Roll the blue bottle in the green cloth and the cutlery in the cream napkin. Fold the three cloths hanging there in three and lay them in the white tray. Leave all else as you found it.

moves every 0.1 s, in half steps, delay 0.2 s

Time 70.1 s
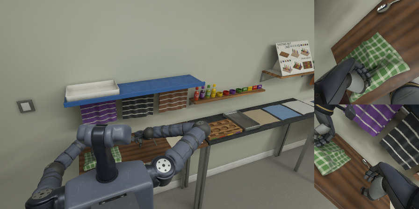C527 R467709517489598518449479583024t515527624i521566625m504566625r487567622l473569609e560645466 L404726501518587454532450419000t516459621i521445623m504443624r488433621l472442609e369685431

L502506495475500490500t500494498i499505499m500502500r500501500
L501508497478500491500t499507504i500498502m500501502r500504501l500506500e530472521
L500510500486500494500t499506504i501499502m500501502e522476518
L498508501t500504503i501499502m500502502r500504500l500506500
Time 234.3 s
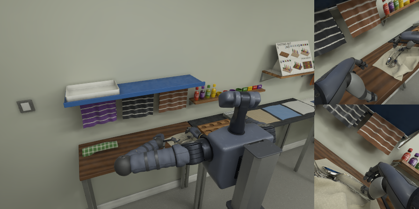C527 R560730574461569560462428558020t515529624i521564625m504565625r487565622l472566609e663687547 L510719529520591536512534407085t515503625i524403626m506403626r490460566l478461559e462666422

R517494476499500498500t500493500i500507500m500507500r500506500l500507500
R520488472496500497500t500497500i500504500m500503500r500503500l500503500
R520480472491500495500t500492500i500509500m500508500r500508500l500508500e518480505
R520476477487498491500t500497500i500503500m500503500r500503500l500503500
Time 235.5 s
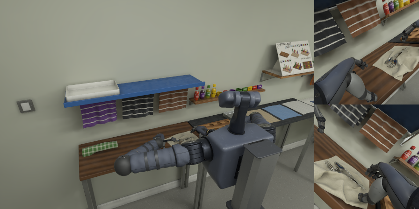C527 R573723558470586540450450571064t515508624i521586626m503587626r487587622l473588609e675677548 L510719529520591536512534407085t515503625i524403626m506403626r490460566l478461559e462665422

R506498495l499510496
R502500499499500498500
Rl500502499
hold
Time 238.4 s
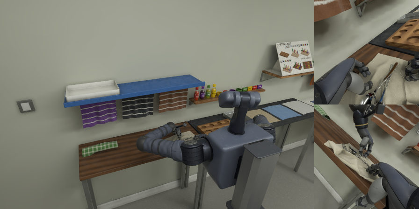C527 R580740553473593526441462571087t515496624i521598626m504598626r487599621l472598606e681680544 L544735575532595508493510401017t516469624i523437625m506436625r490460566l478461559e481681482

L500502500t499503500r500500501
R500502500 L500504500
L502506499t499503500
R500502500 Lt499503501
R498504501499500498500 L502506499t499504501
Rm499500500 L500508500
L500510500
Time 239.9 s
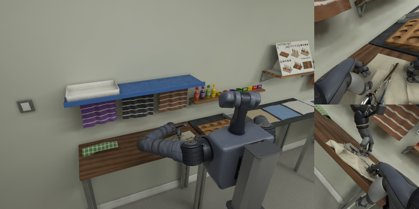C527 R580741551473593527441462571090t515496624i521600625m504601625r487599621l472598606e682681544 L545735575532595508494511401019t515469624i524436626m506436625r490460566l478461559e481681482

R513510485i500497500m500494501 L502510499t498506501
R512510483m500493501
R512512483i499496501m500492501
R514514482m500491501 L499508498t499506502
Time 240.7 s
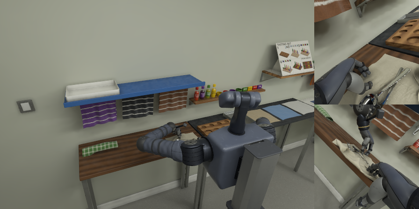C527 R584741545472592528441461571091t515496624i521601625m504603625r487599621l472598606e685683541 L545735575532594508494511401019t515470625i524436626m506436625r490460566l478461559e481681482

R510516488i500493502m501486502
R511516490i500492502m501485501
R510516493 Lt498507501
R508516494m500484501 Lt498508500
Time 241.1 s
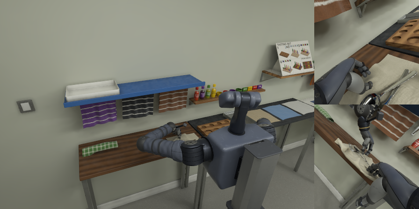C527 R586742543472592529441460570091t515496624i521601625m504603625r487599621l472598606e687684540 L545735575532594508494511401019t515470625i524436626m506436625r490460566l478461559e481681482

Ri500491502m500484501
Rm500483501
hold
Ri499491501m499483501
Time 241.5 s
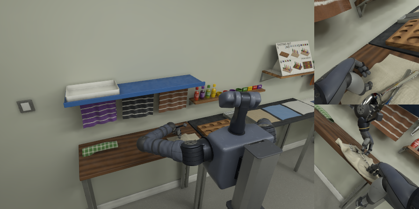C527 R586741542472591529442460570090t515496624i521600625m505601625r487599621l472598606e687684539 L545735575532594508494511401020t515471624i524436626m506436625r490460566l478461559e481681482

hold
R504516496m499483501
R507512492 Lt498507502
R508510489
R510512488i500495501m500485500
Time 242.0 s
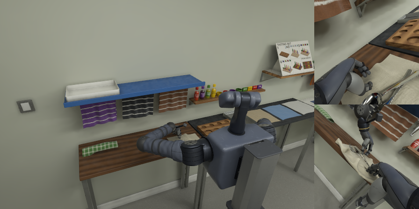C527 R586741542472591529441460570087t515496624i521597625m504599625r487599621l472598606e687684539 L545735575532594508494511401020t515471624i524436626m506436625r490460566l478461559e481682482

R510514488i500497501
R509514487i500498501
R511514486i501499501m501487500
R511514486m501488500
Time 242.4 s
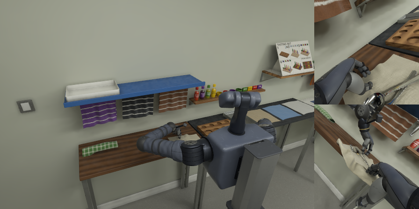C527 R588741540472592529441460571085t515496624i520595626m503596626r487599621l472598606e688684539 L545735575532594508494511401020t515471624i524436626m506436625r490460566l478461559e481681482

R510516488i501500500
R510520488i500503499m500488500
R509524487i500504499
R507526488
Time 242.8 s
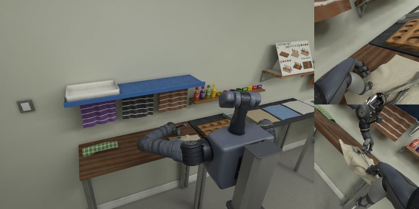C527 R589741538472592529441460571085t515496624i521594627m504597625r487599621l472598606e689685538 L545735575532594508494511401020t515471624i524436626m506436625r490460566l478461559e481681482

R511526486
R514526480493500499500m501481501e506504495
R517524476494498501500m501477501 Lt499507501
R512508483497498504500m501501500
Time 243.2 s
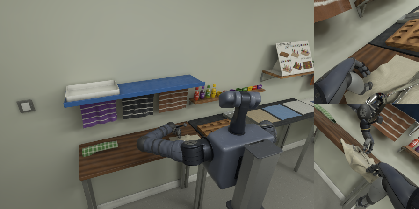C527 R590742536472591529442459570091t515496624i521597626m503606624r487599621l472598606e690687537 L545735575532594508494511401020t515471624i524436626m506436625r490460566l478461559e481681482

R514506482497500504500m500511500
R514506482499500503500m500513500
R509504487
R504502494501500502500
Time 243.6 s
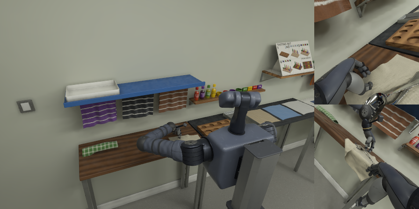C527 R593746531470591527442460571083t515496624i521598626m504591626r487599621l472598606e693688534 L545735575532595508494511401020t515471624i524436626m506436625r490460566l478461559e481681482

hold
hold
hold
hold
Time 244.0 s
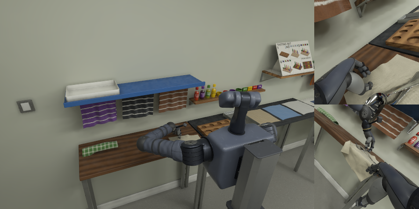C527 R595746529469591527442459571087t515496624i521598626m504598625r487599621l472598606e694689533 L545735575532595508494511401020t515471624i524436626m506436625r490460566l478461559e481681482

hold
R499502503
Lt498506501
hold
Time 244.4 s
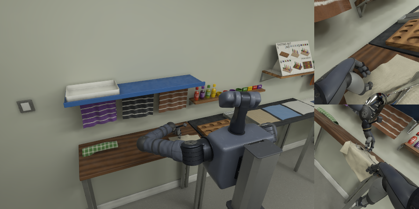C527 R595746529469591527442459571087t515496624i521598626m504598625r487599621l472598606e694689533 L545735575532595508494511401021t515471624i524436626m506436625r490460566l478461559e481681482

hold
hold
hold
hold
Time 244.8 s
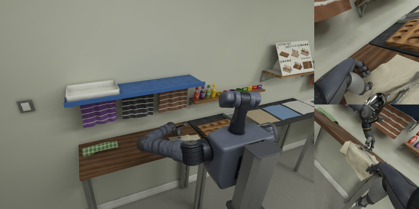C527 R595747529469591527442459571087t515496624i521598626m504598625r487599621l472598606e694689533 L545735575532595508494511401020t515471624i524436626m506436625r490460566l478461559e481681482

hold
hold
hold
hold
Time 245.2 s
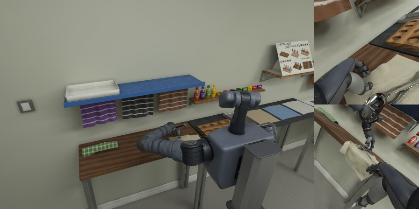C527 R595747529469591527442459571087t515496624i521598626m504598625r487599621l472598606e694689533 L545735575532595508494511401020t515471624i524436626m506436625r490460566l478461559e481681482

Lt499505501
hold
R499496503496500497500t500499500i500502500m500501500r500501500l500502499
R498484505492502493500
R497470513488504488500t500497500i500503500m500503500r500503500l500503498
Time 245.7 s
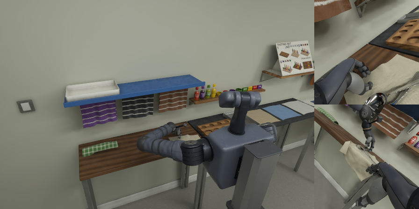C527 R595747529469591527442459571087t515496624i521598626m504598625r487599621l472598606e694689533 L545735575532595508494511401020t515471624i524436626m506436625r490460566l478461559e481681482

R495458521482504482500e485454532
R491452531479504479500t500497500i499503500m500504500r500504500l499504498e477440538 L501508497t499507501i500499500m500498500
R486450540477506480500e474436537 L501502497499500503500
R484452548477508480500t500497499i500503499m500504500r501503500l499505497 L501494497497500504500t499510501i500496500m500496500
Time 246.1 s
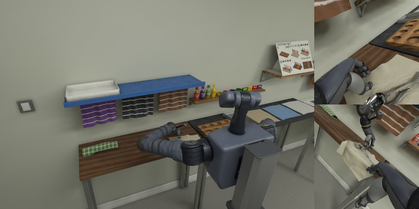C527 R594739532479596517441473576094t515492624i522602626m504601625r487601621l473598606e692683537 L545735575532595508494511401020t515471624i524436626m506436625r490460566l478461559e481681482

R480456559479508479500 L502484499498500505500t498510500
R474464564480508483500r500502500 L500474500499500507500t500507500i500494500m500495500
R471480568486510489500 L500470500497502508500t501500499i500496500
R467494570492508493500e462476519 L497474499495502509500t501501500i500494500m500493500
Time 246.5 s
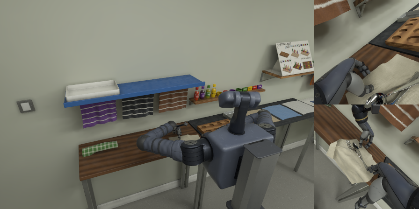C527 R591729544494600502443495582096t515490623i521604625m504605625r488605621l473601604e686670545 L545733575528596507493509401034t514480625i524432626m506432625r490460566l478461559e481680483

R466500570495508494500 L496480496495502509500t501502500i500494500m500494500
R467506565496508496500 L490486489497504508500t500504500i500494500m500493500
R472522552498506496500 L486488485496504506500t500505500i500494500m500494500
R480532537499504498500 L485490483496502506500t500505500i500495500m500495500
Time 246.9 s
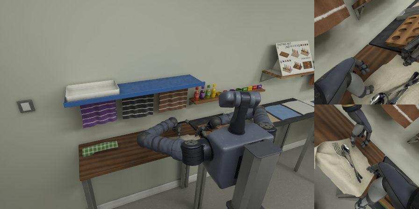C527 R585728557499600496447503585096t515489623i521604625m504605625r487606621l473600604e678664549 L544728574523597504492506401041t515482625i524426626m506426625r490460566l478461559e481676485

R491534518 L485492483496502506500t500506500i500494500m500494500
R498526505 L484492481498504505500t500505500i500495500
R502514499 L484492481498504505500t500506500i500494500m500494500
L484494481498502505500t500505500i500495500m500495500
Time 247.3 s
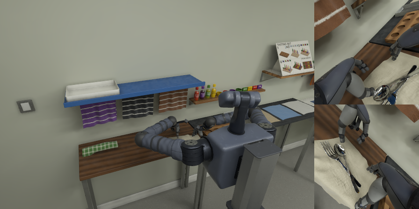C527 R580734565501600494450506587096t515489623i521604625m504605625r487606621l473600604e672667550 L540726570518598501489503401056t515488625i524418626m506418625r490460566l478461559e479673483

L484496481498502505500t501506500i500494500m500494500
L482498482496502506500t501507500i500494500m500494500
L482498482497504508500t500507500i500494500m500494500
L484500481497504508500t500507500i500493500m500493500
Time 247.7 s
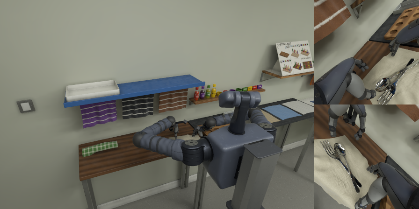C527 R580735565500600495450505587096t515489623i521604625m504605625r487606621l473600604e672668550 L536725566514599500487502401069t515495625i524411626m506411625r490460566l478461559e476672480

L485504483496502506500t500506500i500494500m500494500
L485508483496502506500t500507500i500493500m500493500e494492492
L486512485496504506500e493494490
L487516487t500506499i500495499m500494500e493496490
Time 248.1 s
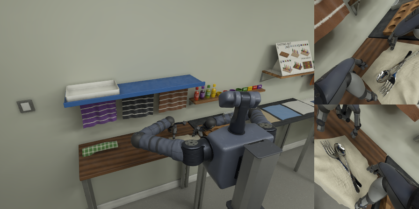C527 R580735565500600495450505587096t515489623i521604625m504605625r487606621l473601604e672668550 L533725562509600498485499401085t515503625i524403626m507404625r490460566l478461559e474670477

L489522487496502504500e497502495
L491522491496502506500t500503499i500497499m500496500
L496524497
L500528500499502503500
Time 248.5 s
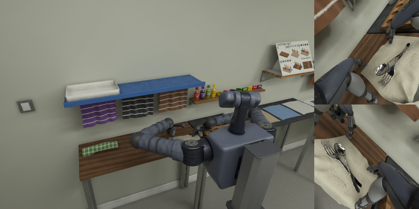C527 R580735565500600495450505587096t515489623i521604625m504605625r487606621l473601604e672668550 L529729559504600495483495402096t515510624i524397625m507396626r490460566l478461559e473669475

L500528500
L500524500
Rm499500501 L500516500
L500512500
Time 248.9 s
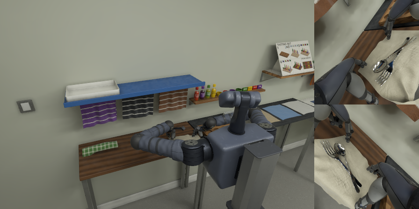C527 R580735565500600495450504587096t515489623i521604625m504605625r487606621l473601604e672668550 L529735558502600494482494402096t515511623i524395625m507395626r490460566l478461559e473672475

Lm500499500
hold
Rm500499500
R501504502
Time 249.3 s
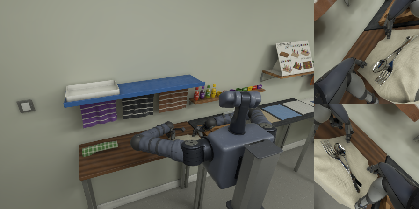C527 R580735565500600495450504587096t515489623i521604625m504606626r487606621l473601604e672668550 L529735559502600496482496402096t515511623i524395625m506396625r490460566l478461559e473673475

Lm500498501
Rt501498500i500502499m500501500r500501500l499503498 Lt500501500i500499500m500497501
L499510498497500499500m500496501
R501506502 Li500499500
Ri500503499 L500510500497500499500m500496500
L498508501
R499506503 Lm500497500
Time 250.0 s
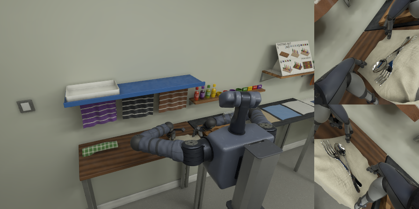C527 R580735565500600495450505587096t515487623i521603625m504606625r487607621l473601604e672668550 L529735558502600497482497402096t515512623i524395624m506395626r490460566l478461559e473673474

R498506505 L499508503
R497506508 L497508504
R495506509 L496508504
R495506512 L494508505
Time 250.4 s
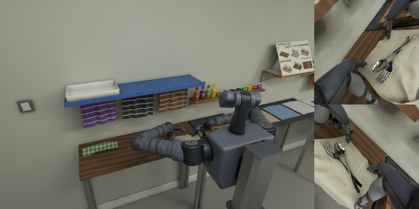C527 R580735565500600495450504587096t516487623i521605624m504606625r487607621l473601604e672668550 L529735558503600497481498402096t515512623i524394624m507393625r490460566l478461559e473673474

R494506514 L493508508m499499500
R490506516 L491508509
R489506519 L490508507m498500500
R489506519 L488508508
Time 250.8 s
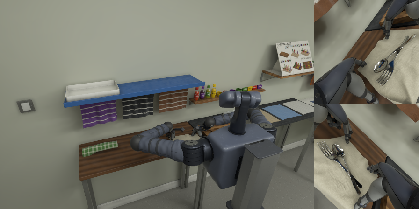C527 R579735568500600495450504587096t516487623i521605624m504606625r487607621l473601604e671668551 L528735559503600497481498402096t515512623i524394624m507392625r490460566l478461559e473673475

R489508519 L487508509m498501500
R488508521 L487508511
R486508522m500502500 L487510511
R486510522 L487510511m498501501
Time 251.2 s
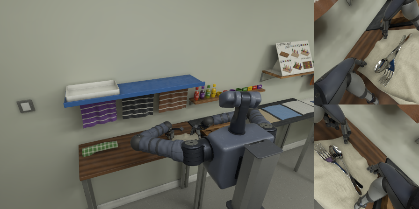C527 R577735571500600495450504587096t516487623i521605624m504606625r487607621l473601604e668668551 L527735561503600497481498402096t515512623i524394624m507392625r490460566l478461559e473673475

R486510522 L487508509
R487510524 L487510509
R486510522 L487510511m498501501
R488510521m501502501 L487510511496498500500
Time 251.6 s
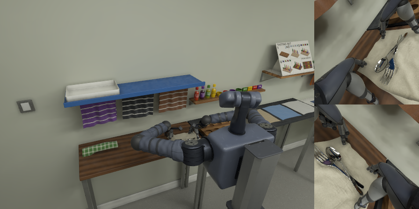C527 R574735575500600496450504587096t516487623i521605624m504606625r487607621l473601604e665669552 L525735563503600497481498402096t515512623i524394624m507393625r490460566l478461559e473673475

R490508521 L487512509
R489510519 L488512508
R490510516m500501501 L490512507m497501501
R492510515 L490510507
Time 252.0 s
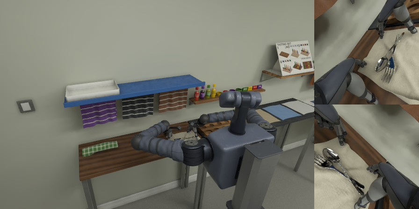C527 R571735580500600496450504587096t516487623i521605624m504607625r487607621l473601604e663669552 L523735565503600497481498402096t515512623i524394624m507394625r490460566l478461559e474673476

R494510514 L490512507
R495510512 L492512506
R495510509m499501500 L493512504
R496510506
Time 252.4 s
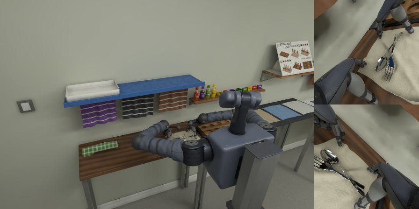C527 R569735583500600496450503587096t516488623i521605624m505607626r487607621l473601604e660669553 L522735566503600497481498402096t515512623i524394624m506394625r490460566l478461559e474673476

L495512503m499500501
R499510503
hold
L496512500
